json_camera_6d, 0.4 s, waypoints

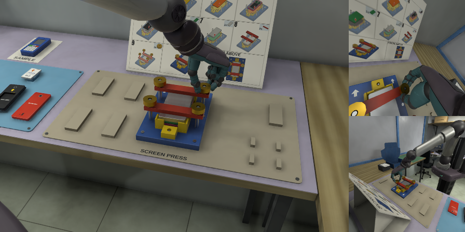R 73 -73 780, -2 78 62, 88 -28 38, 22, tips 13 27 124, 24 65 126, 6 64 125, -10 43 56, -22 42 51. Camera 503, 2 -78 -62
{"arm": {"position": [0.073, -0.073, 0.780], "rotation": [-0.475, -0.556, 0.682, 0.880, -0.284, 0.382], "gripper": 0.022, "thumb": [0.013, 0.027, 0.124], "index": [0.024, 0.065, 0.126], "middle": [0.006, 0.064, 0.125], "ring": [-0.010, 0.043, 0.056], "little": [-0.022, 0.042, 0.051]}}

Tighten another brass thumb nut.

{"arm": {"position": [0.073, -0.074, 0.781], "rotation": [-0.479, -0.551, 0.683, 0.877, -0.286, 0.385], "gripper": 0.037, "thumb": [0.014, 0.018, 0.124], "index": [0.024, 0.074, 0.126], "middle": [0.006, 0.074, 0.125], "ring": [-0.010, 0.041, 0.058], "little": [-0.022, 0.042, 0.053]}}
